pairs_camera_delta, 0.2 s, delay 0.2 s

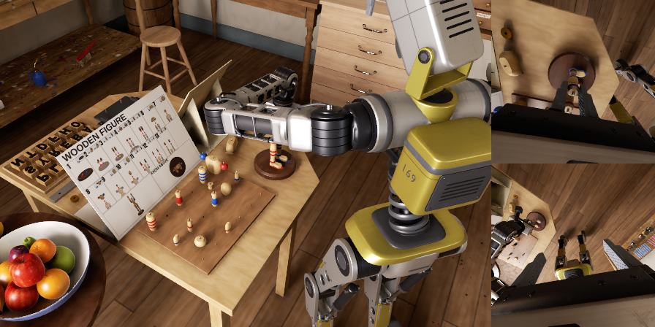R 391 -423 1095, 0 73 68, 96 -18 20, 110. L 116 -103 1356, -1 73 68, 85 37 -38, 21. Base. Camera 983, 0 -73 -68

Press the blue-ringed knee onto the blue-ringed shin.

R: position x=+0 y=+0 z=+0 | L: position x=+0 y=+6 z=+6 rotation rx=+0.1 ry=+0.0 rz=+0.0 grip=-21 | base forward=+0 left=+0 turn_left=+0.0
